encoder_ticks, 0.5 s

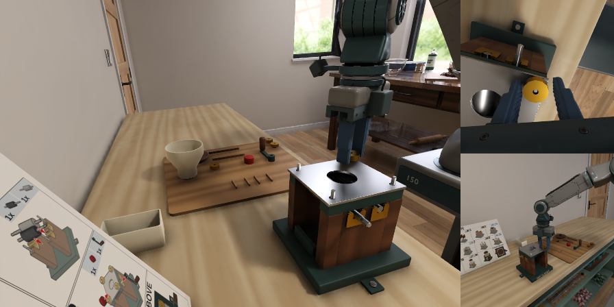R joints 47 27 66 109 -28 62 -79, 502 39 157, 0 0 -100, -94 -34 0, 37. Torso joints 490. Base. Camera 824 374 342, -25 -89 -39, -95 30 -6
2582,2354,2802,3289,1731,2756,1147,37,490,0,0,2048

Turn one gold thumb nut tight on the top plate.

2541,2314,2733,3293,1780,2733,1360,0,490,0,0,2048
